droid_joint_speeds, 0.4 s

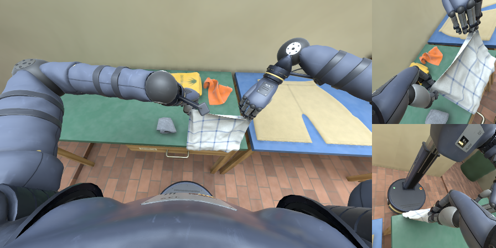R joints 92 57 -93 102 128 -92 -94, 412 -231 1004, 0 0 -100, -76 65 0, 0, tips 13 45 125, 22 52 126, 3 50 126, -12 47 122, -28 49 109. L joints 87 31 -88 130 55 -79 71, 416 3 1003, 0 0 -100, -86 51 0, 0, tips 14 -45 122, 21 -57 125, 4 -55 124, -13 -52 122, -28 -54 109. Torso joints 699. Base. Head 3 58. Camera 118 3 1395, 53 3 -85, 5 -100 0

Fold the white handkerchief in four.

[0.01, 0.02, 0.00, 0.03, 0.00, 0.01, 0.01, 1.00, 0.000, 0.000, 0.000, 0.000, 0.000, 0.000, 0.000, 0.000, 0.000, 0.000, 0.000, 0.000, 0.000, 0.000, 0.000, 0.00, -0.01, 0.00, 0.02, -0.01, -0.02, 0.02, 1.00, 0.000, 0.000, 0.000, 0.000, 0.000, 0.000, 0.000, 0.000, 0.000, 0.000, 0.000, 0.000, 0.000, 0.000, 0.000, 0.000, -0.001, 0.000, 0.000, 0.00, 0.00]
